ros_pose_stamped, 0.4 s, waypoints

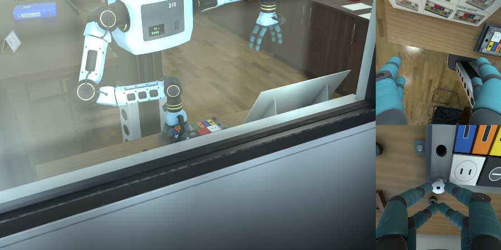R 351 -116 62, 8 -1 -100, 9 100 0, 14, tips 18 -15 131, 19 16 131, -19 6 128, -19 -6 127. L 322 361 337, 0 0 -100, 0 -100 0, 112, tips 19 66 131, 19 -66 131, -19 -66 131, -19 66 131. Base. Camera 1538 -896 966, -71 49 -51, 59 81 -3
right_pose: {position: {x: 0.3508, y: -0.1157, z: 0.0625}, orientation: {x: 0.045, y: 0.998, z: -0.002, w: 0.041}}
right_gripper: {position: 0.0143}
right_thumb: {thumb_x: 0.0184, thumb_y: -0.0149, thumb_z: 0.1306}
right_index: {index_x: 0.0186, index_y: 0.0156, index_z: 0.1310}
right_middle: {middle_x: -0.0186, middle_y: 0.0056, middle_z: 0.1275}
right_ring: {ring_x: -0.0186, ring_y: -0.0056, ring_z: 0.1275}
left_pose: {position: {x: 0.3221, y: 0.3608, z: 0.3372}, orientation: {x: 1.000, y: 0.000, z: -0.001, w: 0.001}}
left_gripper: {position: 0.1117}
left_thumb: {thumb_x: 0.0186, thumb_y: 0.0661, thumb_z: 0.1310}
left_index: {index_x: 0.0186, index_y: -0.0661, index_z: 0.1311}
left_middle: {middle_x: -0.0186, middle_y: -0.0661, middle_z: 0.1310}
left_ring: {ring_x: -0.0186, ring_y: 0.0661, ring_z: 0.1310}
base: {forward: 0.0000, left: 0.0000, turn_left: 0.000}

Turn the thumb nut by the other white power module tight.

right_pose: {position: {x: 0.3507, y: -0.1186, z: 0.0632}, orientation: {x: 0.139, y: 0.989, z: -0.007, w: 0.042}}
right_gripper: {position: 0.0004}
right_thumb: {thumb_x: 0.0185, thumb_y: -0.0036, thumb_z: 0.1262}
right_index: {index_x: 0.0186, index_y: -0.0021, index_z: 0.1230}
right_middle: {middle_x: -0.0186, middle_y: -0.0033, middle_z: 0.1231}
right_ring: {ring_x: -0.0186, ring_y: 0.0034, ring_z: 0.1230}
left_pose: {position: {x: 0.3219, y: 0.3609, z: 0.3372}, orientation: {x: 1.000, y: 0.000, z: 0.000, w: 0.001}}
